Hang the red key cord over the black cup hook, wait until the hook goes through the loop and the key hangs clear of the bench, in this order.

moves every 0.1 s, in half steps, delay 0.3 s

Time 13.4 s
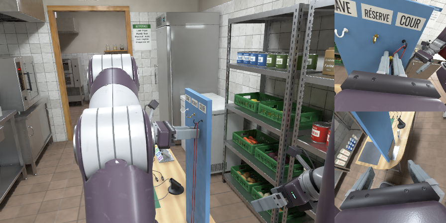C516 R564609386449567554578510562094e586503341 L521568419597509522523500403013e474516357

L495498495
L489498492
L474498487
L456498484499500504540
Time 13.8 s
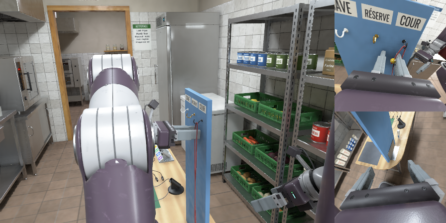C516 R564609386449567554578510562094e586503341 L521568419597509522523500403028e474516357

L439496481498500512540
L425492478494500519540
L415490476493500525526
L413488476495500526500
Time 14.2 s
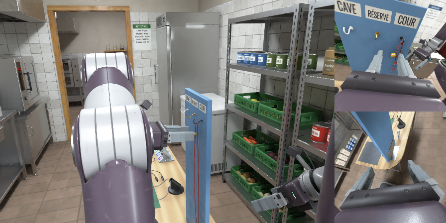C516 R564609386449567554578510562094e586503341 L514568417597511523523500403058e471516356

L428488481496502522500
L448490486497502518500
L473494493
L492496497499500504500
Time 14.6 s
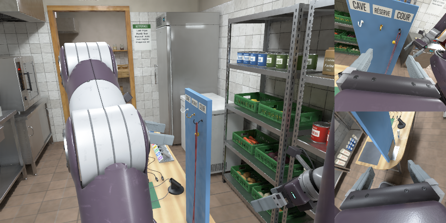C516 R563609386449567554578510562094e586503341 L496566412593528523523501403094e465511349

hold
hold
hold
hold
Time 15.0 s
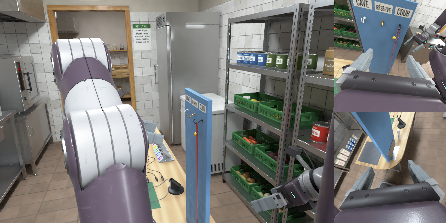C516 R563609386449567554578510562094e586503341 L491565411591534522523501403094e463509347

hold
hold
hold
hold
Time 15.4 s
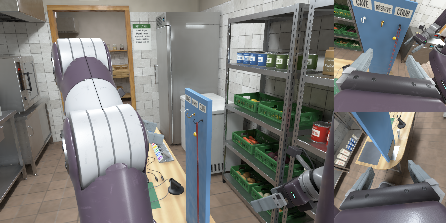C516 R563609386449567554578510562094e586503341 L491565411591534522523501403094e463509347

hold
hold
hold
hold
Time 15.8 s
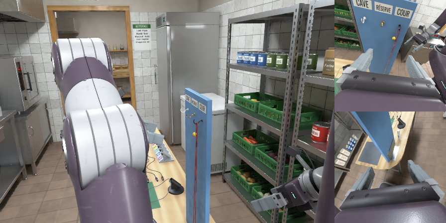C516 R564609386449567554578510562094e586503341 L491565411591534522523501403094e463509347

hold
hold
hold
hold
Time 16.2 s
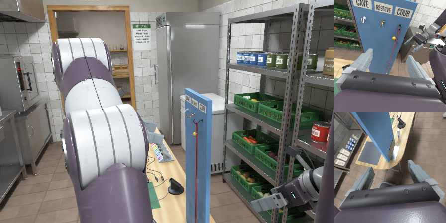C516 R564609386449567554578510562094e586503341 L491565411591534522523501403094e463509347

hold
hold
hold
hold
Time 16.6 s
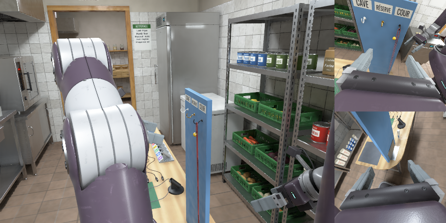C516 R564609386449567554578510562094e586503341 L491565411591534522523501403094e463509347

hold
hold
hold
hold
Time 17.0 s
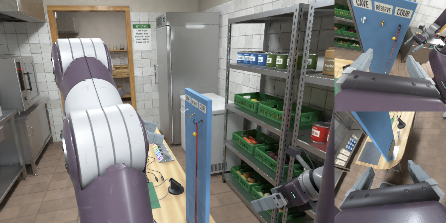C516 R564609386449567554578510562094e586503341 L491565411591534522523501403094e463509347

hold
hold
hold
hold
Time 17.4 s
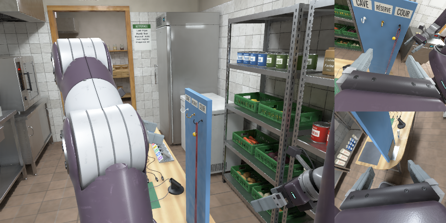C516 R564609386449567554578510562094e586503341 L491565411591534522523501403094e463509347

hold
hold
hold
hold
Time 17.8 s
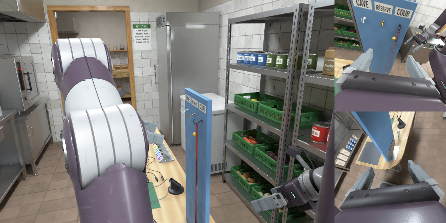C516 R564609386449567554578510562094e586503341 L491565411591534522523501403094e463509347

hold
hold
hold
hold
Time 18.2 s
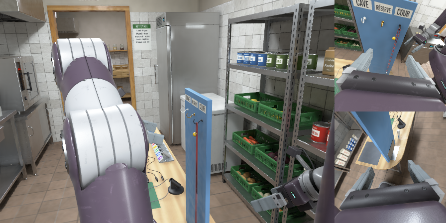C516 R564609386449567554578510562094e586503341 L491565411591534522523501403094e463509347

hold
hold
hold
hold
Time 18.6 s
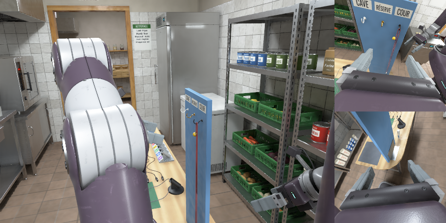C516 R564609386449567554578510562094e586503341 L491565411591534522523501403094e463509347

hold
hold
hold
hold
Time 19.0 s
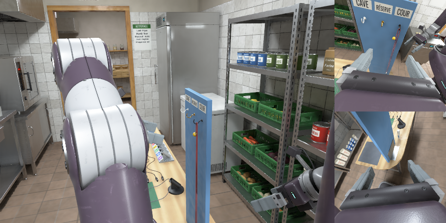C516 R564609386449567554578510562094e586503341 L491565411591534522523501403094e463509347

done
